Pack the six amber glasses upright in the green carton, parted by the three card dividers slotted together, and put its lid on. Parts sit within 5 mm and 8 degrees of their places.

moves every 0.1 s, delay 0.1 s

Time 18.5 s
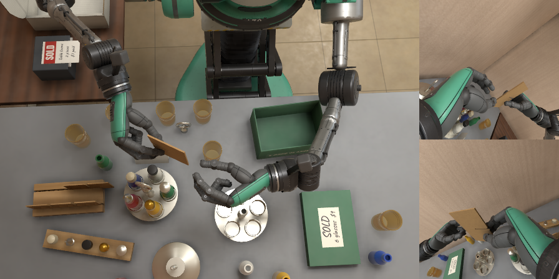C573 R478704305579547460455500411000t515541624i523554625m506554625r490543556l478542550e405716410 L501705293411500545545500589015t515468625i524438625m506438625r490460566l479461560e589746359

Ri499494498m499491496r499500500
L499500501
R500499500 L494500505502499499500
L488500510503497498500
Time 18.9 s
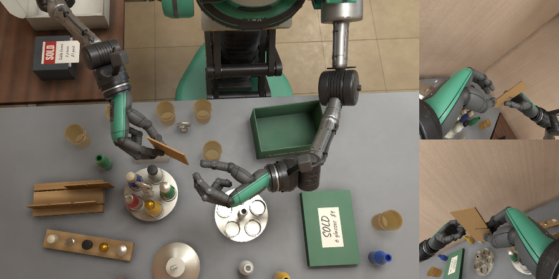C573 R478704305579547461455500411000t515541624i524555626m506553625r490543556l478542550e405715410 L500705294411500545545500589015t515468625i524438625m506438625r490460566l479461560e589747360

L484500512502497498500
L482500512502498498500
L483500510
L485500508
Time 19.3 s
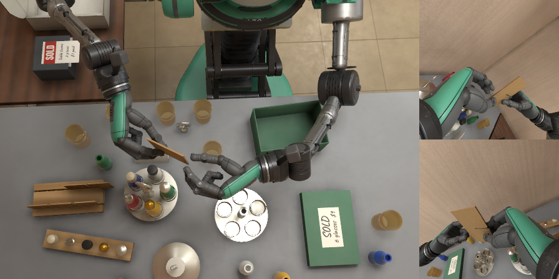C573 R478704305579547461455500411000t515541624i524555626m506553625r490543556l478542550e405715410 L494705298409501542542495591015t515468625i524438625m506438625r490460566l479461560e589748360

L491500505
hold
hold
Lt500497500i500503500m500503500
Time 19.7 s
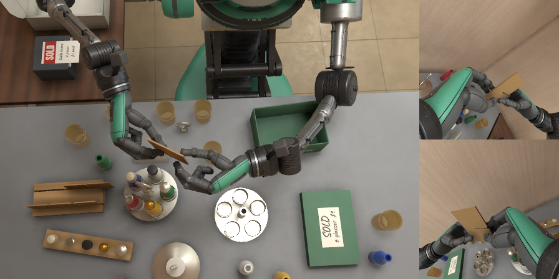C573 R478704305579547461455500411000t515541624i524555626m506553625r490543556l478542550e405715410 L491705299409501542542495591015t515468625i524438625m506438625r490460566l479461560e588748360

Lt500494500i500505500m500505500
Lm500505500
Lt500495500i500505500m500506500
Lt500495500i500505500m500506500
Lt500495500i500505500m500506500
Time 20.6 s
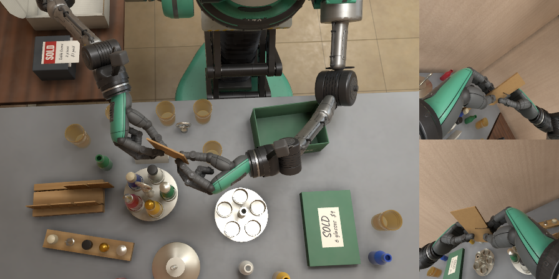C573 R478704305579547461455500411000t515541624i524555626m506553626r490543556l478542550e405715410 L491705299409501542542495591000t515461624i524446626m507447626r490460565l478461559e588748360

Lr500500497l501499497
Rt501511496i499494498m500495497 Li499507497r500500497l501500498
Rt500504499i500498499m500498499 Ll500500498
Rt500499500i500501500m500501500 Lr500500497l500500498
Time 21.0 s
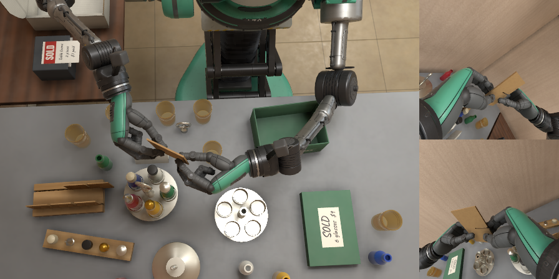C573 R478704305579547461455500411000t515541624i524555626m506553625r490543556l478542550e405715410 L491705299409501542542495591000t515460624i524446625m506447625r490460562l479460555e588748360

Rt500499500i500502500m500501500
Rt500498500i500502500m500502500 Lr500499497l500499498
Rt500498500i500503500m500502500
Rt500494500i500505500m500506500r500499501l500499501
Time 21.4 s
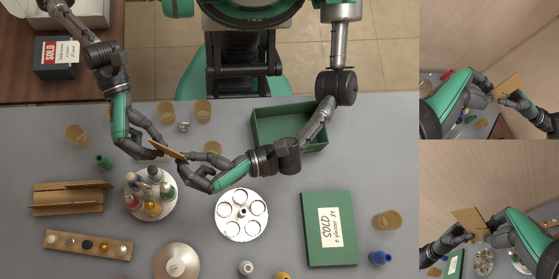C573 R478704305579547461455500411003t515538625i524557626m506555626r490543556l478542550e405715410 L491705299409501542542495591000t515460624i524446625m506447625r490460559l478460553e588748360

Rt500494500m500506500r500499502l501497503 Lr500499498l500499498
Rr500498506l500499504
Rr500499504l501498504
Rl501499505 Lr500498499
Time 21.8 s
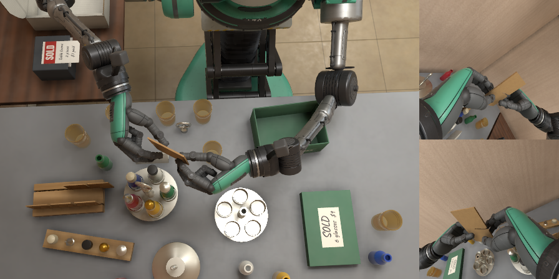C573 R478704305579547461455500411014t515532625i524561626m506561626r490541560l478540554e405715410 L491705299409501542542495591000t515460624i524446625m506447625r490459556l478459551e588748360

Rr500500502l501499504
R499499501l501500503
R493496504r500500502
R485492508r500500502l500500502
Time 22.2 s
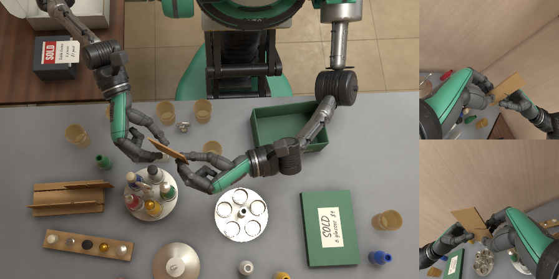C573 R477704305579547461455500411014t515532625i524562626m506562626r490541562l479539558e405717410 L491705299409501542542495591000t515460624i524446625m506447625r490457556l478459551e588748360

R476493509r500500502
R470498507r500500502 L501500500499501500500
R463511501r500500502e506540501 L506501500497502499500
R458523495500500501500e507540506 L512503499494503496500
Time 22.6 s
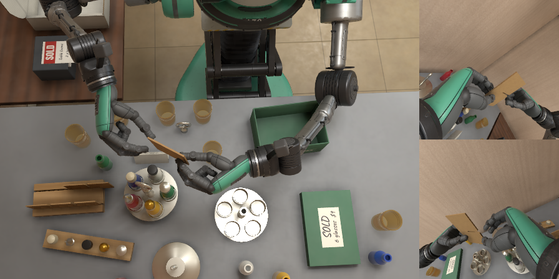C573 R467702308579547460455500411015t515532625i524562626m506562626r490541565l478539560e406733410 L491705299410502543543496590000t515460624i524446625m506447625r490457556l478459551e588748360

R456532491500499502500 L521506498491505493500
R457534489500498504500 L527507497488508491500
R459535487501496508500 L531508497486509491500
R460535487503493512500 L532509498485509490500
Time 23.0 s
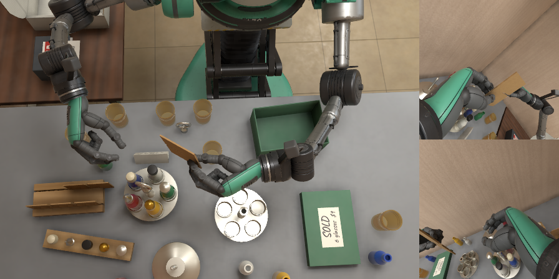C573 R449715304578550462457499410015t515532625i524562626m506562626r490541566l478539560e409744412 L500708299414517549550503587000t515460624i524446625m506447625r490457556l478459551e592744359

R461535487503491515500 L533509499485509490500
R462533486503491516500 L533509499485509490500
R464534486503491517500 L533510498485509490500
R465534486503490517500 L533510498485509489500
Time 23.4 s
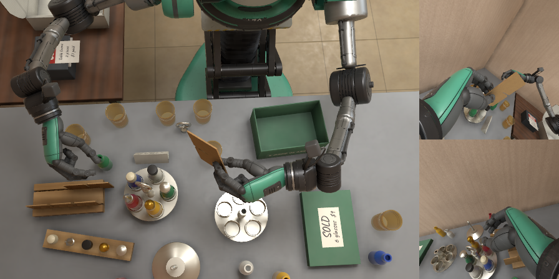C573 R433730299571566474469495405015t515532625i524562626m506562626r490541566l478539560e408738409 L514713299425539553561513578000t515460624i524446625m506447625r490457556l478459551e597740358

R465535486503490517500 L532509499485509489500
R463534486503491517500 L532509499485509489500
R463535486503491517500 L532510499485509490500
R465536485503491517500 L532510499485509490500
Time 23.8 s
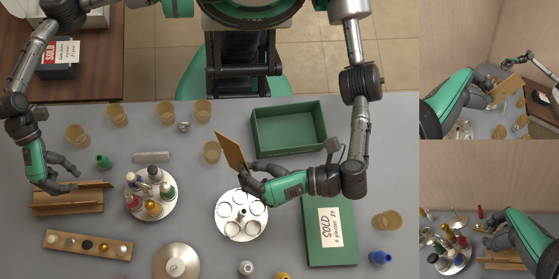C573 R418745293556582486485494401015t515532625i524562626m506562626r490541566l478539560e408733402 L528718298439561551573518566000t515460624i524446625m506447625r490457556l478459551e601734357

R467537485503491517500 L532511499485509489500e513487500
R467536485503491517500 L532510500485509489500e514487501
R469534487503490516500 L532510500485509490500
R472531488503491515500 L532510500485509490500
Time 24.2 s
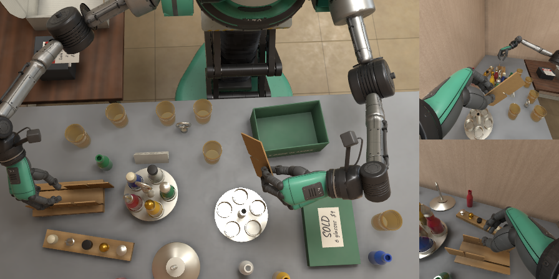C573 R403760287538593496499496400015t515532625i524562626m506562626r490541566l478539560e415736387 L542723297455578543583519553000t515460624i524446625m506447625r490457556l478459551e607730358

R478525490503493513500 L532511500485509489500
R485516493502496509500 L532510500485509489500
R492508497500498505500 L532510500485509489500
L532510501486509490500
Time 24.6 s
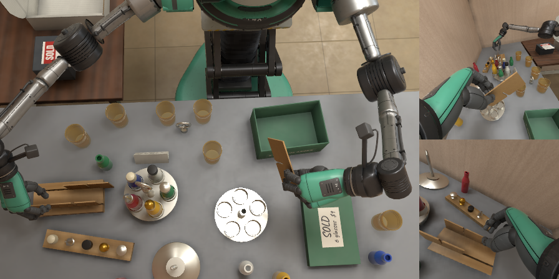C573 R395770284524597502509500400015t515532625i524562626m506562626r490541566l478539560e420734379 L556728297473592530591515538000t515460624i524446625m506447625r490457556l478459551e612728359

R500500500500500501500 L532511501486509490500
L531511501485509490500
L530511500485509490500
L528510500487508490500
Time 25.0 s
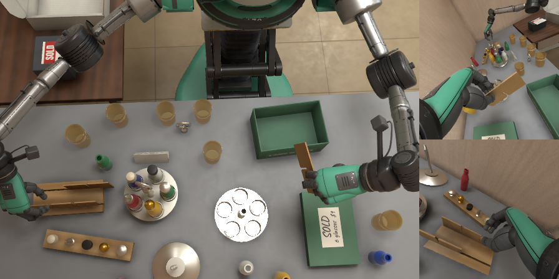C573 R395770284522597502509500400015t515532625i524562626m506562626r490541566l478539560e420734379 L569733297489599512597507523000t515460624i524446625m506447625r490457556l478459551e619729362

L522508501490506492500
L515505501493504495500
L507502501
L502500500
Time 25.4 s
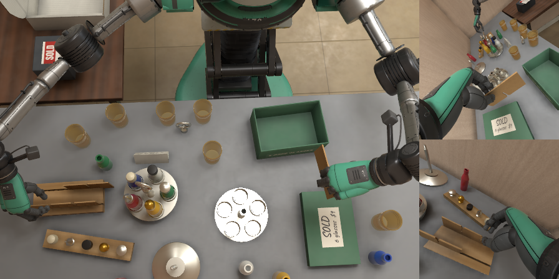C573 R395770284522597502509500400015t515532625i524562626m506562626r490541566l478539560e420734379 L578736296500600500599500515000t515460624i524446625m506447625r490457556l478459551e623730364

hold
hold
R500507500
R500514499
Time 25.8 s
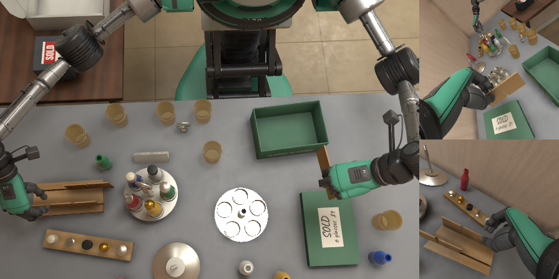C573 R395770284522597502509500400015t515532625i524562626m506562626r490541566l478539560e420734379 L578736296500600500599500515000t515460624i524446625m506447625r490457556l478459551e623730364

R501520498
R501520499
R501518500
R500514500
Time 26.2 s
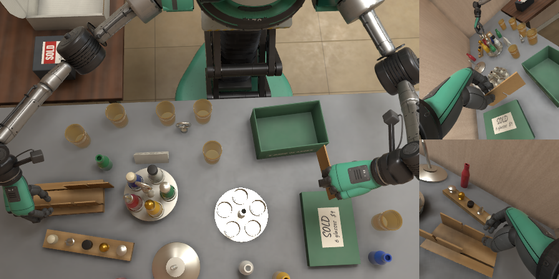C573 R395778283522597502509500400015t515532625i524562626m506562626r490541566l478539560e421737378 L578737296500600500599500515000t515460624i524446625m506447625r490457556l478459551e623730364

R500508500
hold
hold
Rt500504500i500496500m501497500
Rt500506500i500494500m501494500
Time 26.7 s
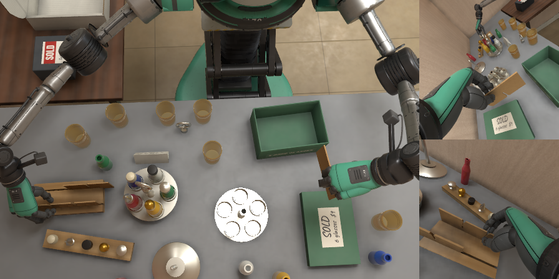C573 R395781283523597502509500400014t515532625i524562626m506562626r490541566l478539560e421738378 L578736296500600500599500515000t515460624i524446625m506447625r490457556l478459551e623730364

Rt500506500i500494500
Rt500506500i500494500m500494500
Rt500506500i500494500m500494500
Rt500503499i499497499m500498499
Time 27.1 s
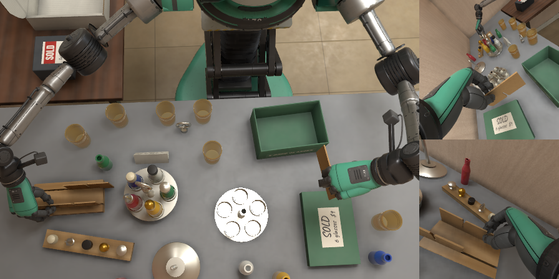C573 R395781283522597502509500400001t515539625i524555626m507555626r490541566l478539560e421738378 L578736296500600500599500515000t515460624i524446625m506447625r490457556l478459551e623730364

Rt500508497i498496498m499497498r500500499l501500499
Rt501514494i498494497m499495496r500500497l501500497
Rt502516494i498493497m499493497
Rt502514495r500500497
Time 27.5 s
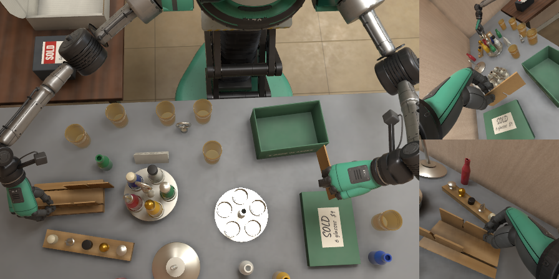C573 R395781283522597502509500400000t515540624i524554626m506554625r490541564l479539558e421738378 L578736296500600500599500515000t515460624i524446625m506447625r490457556l478459551e623730364

Ri498492497r500500497l501501497
Rt502514495
Rr500500497
R500498501r500501497l500500498
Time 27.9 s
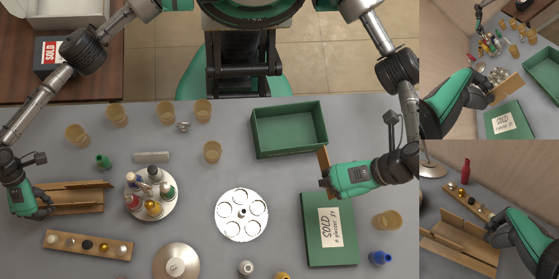C573 R395781283522597502509500400000t515540624i523553626m506553625r490541561l479540555e421738378 L578736296500600500599500515000t515460624i524446625m506447625r490457556l478459551e623730364

R500490501
R500480500i499493497r500501497l500500498
R502471499499500500500
R507467497498499501500
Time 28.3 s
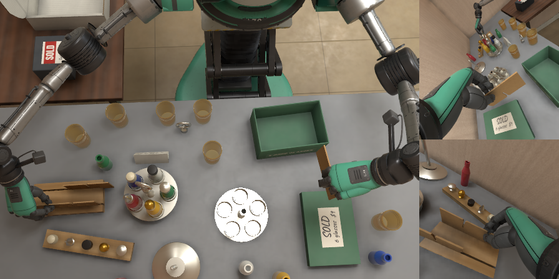C573 R395776283522597502509500400000t515540624i523553625m506553625r490541558l479540553e420736378 L578736296500600500599500515000t515460624i524446625m506447625r490457556l478459551e623730364

R516461492495498501500r500501499l500501499
R524457486493497502500
R529455484491496502500
R532454484490496502500
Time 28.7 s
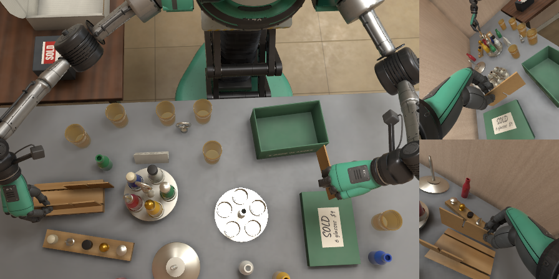C573 R402760279520598495512493401000t515540624i524553625m506553625r490542557l478541552e419734379 L578736296500600500599500515000t515460624i524446625m506447625r490457556l478459551e623730364

R533453486490496502500r499501499l500501499
R534453488491496502500e500493498
R536454491491496502500
R538455494491496502500
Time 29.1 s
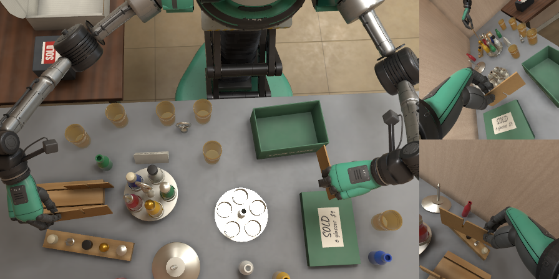C573 R415741273518597483518480404000t515540624i524553625m506553625r490543556l478542551e419732378 L578737296500600500599500515000t515460624i524446625m506447625r490457556l478459551e623730364

R539455498491496501500
R540456500491496501500
R541458503491495501500
R543460506491495501500
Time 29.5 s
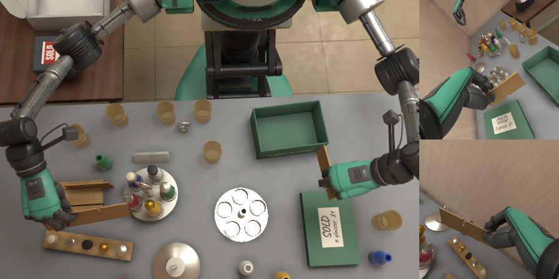C573 R432723272517595472524468408000t515540624i524553625m506553625r490543556l478542551e420731377 L578736296500600500599500515000t515460624i524446625m506447625r490457556l478459551e623730364

R544462509491495501500 Lt501487496i498508497m500507497
R545464512492496501500
R546466514492495500500
R547469516493495500500e502496497
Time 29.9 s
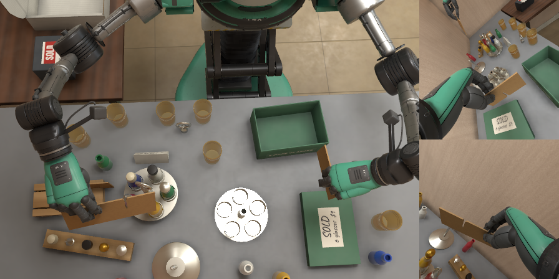C573 R449707276517591461530458414000t515540624i524553625m506553625r490543556l478542551e421730375 L578736296500600500599500515000t515460624i524447625m507447625r490457556l478459551e623730364

R548472519493495500500
R549475522494495500500
R549478524494494499500
R550482525495494499500
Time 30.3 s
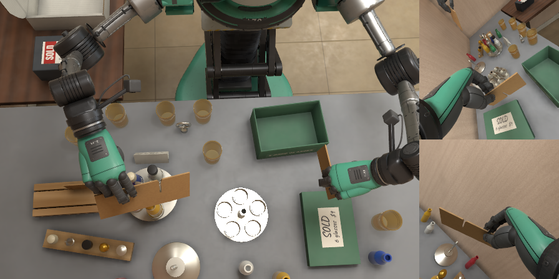C573 R469696284520587454536450421000t515540624i524553625m506553625r490543556l478542551e423728373 L578736296500600500599500515000t515460624i524446625m507447625r490457556l478459551e623730364

R550487527496494499500
R550490528497494499500
R550495530498494498500
R550499530499494498500
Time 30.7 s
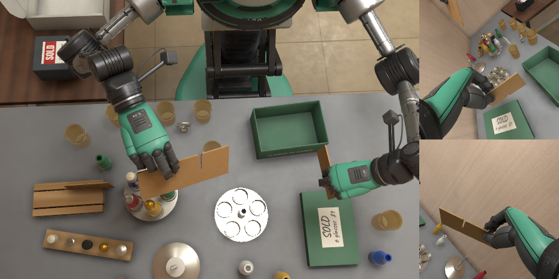C573 R490691295525584451541445427000t515540624i524553625m506553625r490543556l478542551e426729370 L578736296500600500599500515000t515460624i524446625m507447625r490457556l478459551e623730364

R549504531501494498500
R548508531502494498500
R547513531504494498500
R546517531505495498500
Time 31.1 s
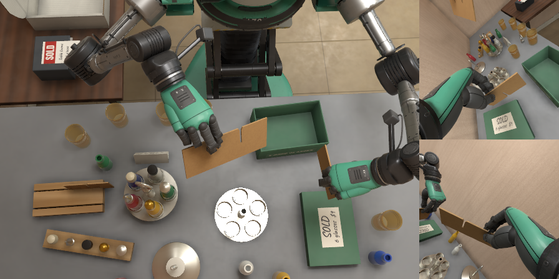C573 R510693308531583454545445430000t515540624i524553625m506553625r490543556l478542551e431730365 L578736296500600500599500515000t515460624i524446625m507447625r490457556l478459551e623730364

R544522530507495499500e514502489
R542526529509496499500
R540530527511497499500
R539533526512497500500
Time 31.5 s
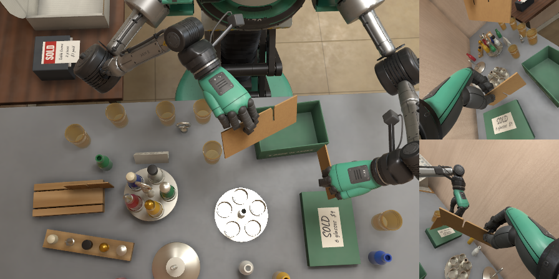C573 R528703320535587465549451427000t515540624i524553625m506553625r490543556l478542551e438731361 L578736296500600500599500515000t515460624i524446625m507447625r490457556l478459551e623730364

R536537524513498501500
R534540523514499502500
R531544521516501503500
R528546520516502504500
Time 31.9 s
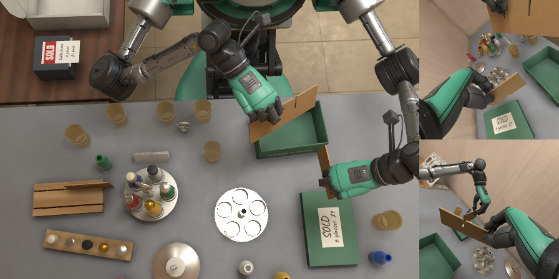C573 R542719331533593483551467421000t515540624i524553625m506553625r490543556l478542551e447735357 L578736296500600500599500515000t515460624i524446625m507447625r490457556l478459551e623730364

R525548518516503506500
R523549517516504507500
R519549514514504507500
R514546512512504507500 Lt502486495i499507498
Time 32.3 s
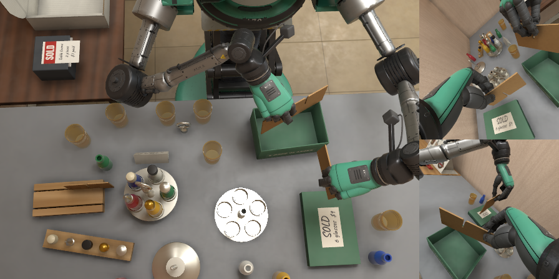C573 R552739339525597503549490413000t515540624i524553625m506553625r490543556l478542551e456741355 L578736296500600500599500515000t515460624i524446625m507447625r490457556l478459551e623730364

R508537507e505510502
R503525503503501501500t501514495m499493496
R500513501
R499504500500500500500
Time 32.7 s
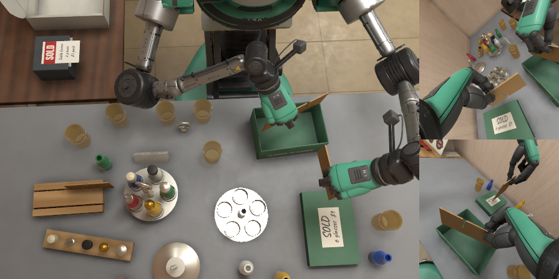C573 R555753342520597511546500411000t515540624i524553625m506553625r490543556l478542551e457745356 L578737296500600500599500515000t515460624i524447625m507447625r490457556l478459551e623730364

hold
hold
R501506495498500499500
R502514491497500498500
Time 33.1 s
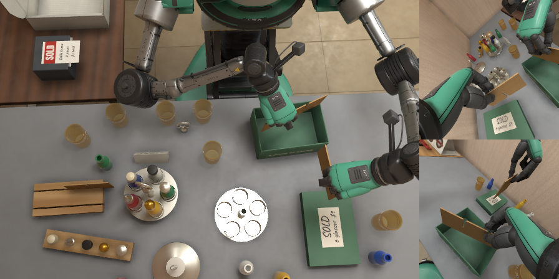C573 R555753342520597510546500411000t515540624i524553625m505553625r490543556l478542551e456745356 L578736296500600500599500515000t515460624i524447625m507447625r490457556l478459551e623730364

R502521491
R502524495499500499500 L500500502
R500525499499503499500 L499503508e508503505
R499525502499506499500 L498506516
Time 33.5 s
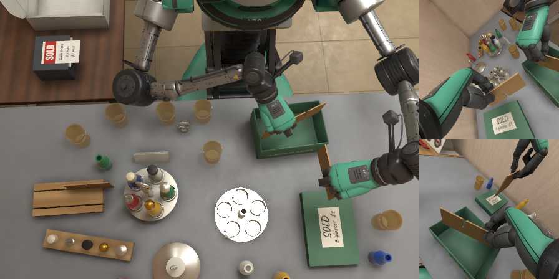C573 R556762338522597508546497411000t515540624i524553625m505553625r490543556l478542551e454750359 L578737297500600500599500515000t515460624i524447625m507447625r490457556l478459551e624731365

R499523505499511500500 L497510528500501500500
R499521506500515500500 L495513537499504500500
R499519506500517500500 L494517544500508500500
R499518505500516500500 L493518546500513500500
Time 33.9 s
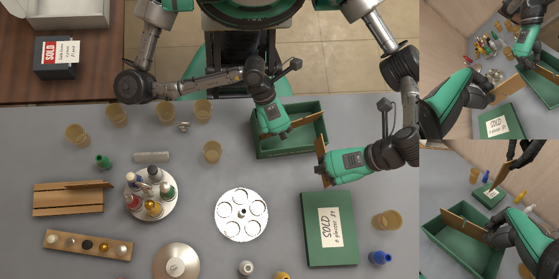C573 R555771340524597503531496405000t515540624i524553625m505553625r490543556l478542551e455755362 L576741309500600499599500511000t515460624i524447625m507447625r490457556l478459551e632739372

R499518504500512500500 L493518547500515500500
R499516503500507500500 L493518547500516500500
R499515501500504501500e499503502 L494517545501515500500
R499513500 L494515540501514500500
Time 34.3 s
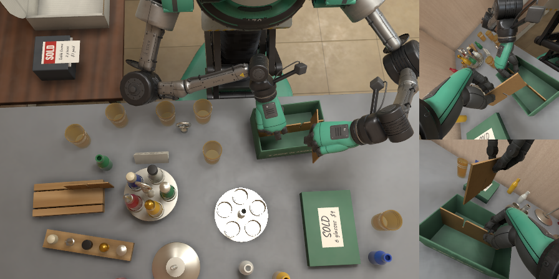C573 R555778341524597500516496401000t515540624i524553625m505553625r490543556l478542551e457759363 L573749328500600499600500491000t515460624i524447625m507447625r490457556l478459551e637746380

R500508500 L496511530501511500500
R500503501 L497508520501508500500
L498504510
hold
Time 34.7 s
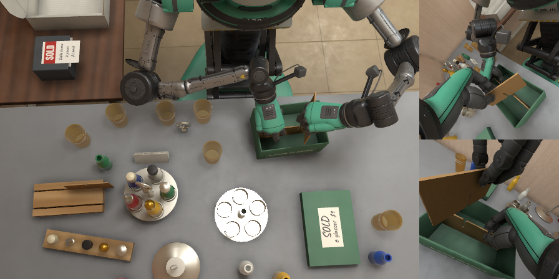C573 R555781341523597499515496401000t515540624i524553625m505553625r490543556l478542551e457759363 L571753339500600499597500477000t515460624i524447625m507447625r490457556l478459551e639748384

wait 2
R500500500
L500500500
L500503500500501501500
L499507501500502503500
